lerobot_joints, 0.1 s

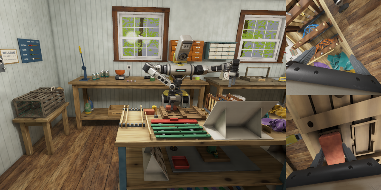R joints 103 33 -127 108 -88 59 -20, 405 -145 875, 0 0 -100, 100 1 0, 55. L joints 140 82 -123 105 -80 105 -113, 360 429 1092, 0 0 -100, -71 71 0, 110. Torso joints 435. Base. Camera 1784 -455 1403, -96 3 -28, 2 100 1
{"right_j1.pos": 102.5, "right_j2.pos": 32.8, "right_j3.pos": -126.7, "right_j4.pos": 107.5, "right_j5.pos": -88.2, "right_j6.pos": 58.7, "right_j7.pos": -20.1, "right_grip.pos": 50, "left_j1.pos": 140.1, "left_j2.pos": 82.3, "left_j3.pos": -123.2, "left_j4.pos": 104.9, "left_j5.pos": -79.9, "left_j6.pos": 104.5, "left_j7.pos": -113.2, "left_grip.pos": 100, "t1.pos": 435.4, "forward.pos": 0.0, "left.pos": 0.0, "turn_left.pos": 0.0}

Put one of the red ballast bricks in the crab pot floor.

{"right_j1.pos": 102.1, "right_j2.pos": 32.6, "right_j3.pos": -126.8, "right_j4.pos": 107.3, "right_j5.pos": -88.5, "right_j6.pos": 58.4, "right_j7.pos": -19.8, "right_grip.pos": 63, "left_j1.pos": 140.1, "left_j2.pos": 82.3, "left_j3.pos": -123.2, "left_j4.pos": 104.9, "left_j5.pos": -79.9, "left_j6.pos": 104.5, "left_j7.pos": -113.2, "left_grip.pos": 100, "t1.pos": 435.5, "forward.pos": 0.0, "left.pos": 0.0, "turn_left.pos": 0.0}
